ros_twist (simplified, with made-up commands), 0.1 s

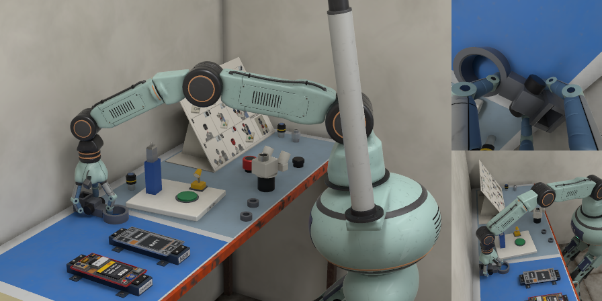R 650 115 776, 0 1 -100, 99 -14 -1, 53, tips 0 -49 146, 22 14 145, -24 14 145. Base. Camera -305 1759 1683, 30 -88 -37, -95 -32 -1

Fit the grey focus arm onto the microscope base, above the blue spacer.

twist: {linear: {x: -0.025, y: -0.024, z: 0.118}, angular: {x: 0.00, y: 0.00, z: 0.00}}
gripper: {position: 0.038}
thumb: {thumb_x: 0.000, thumb_y: 0.000, thumb_z: 0.000}
index: {index_x: 0.000, index_y: 0.000, index_z: 0.000}
middle: {middle_x: 0.000, middle_y: 0.000, middle_z: 0.000}
cmd_vel: {linear: {x: 0.000, y: 0.000}, angular: {z: 0.00}}
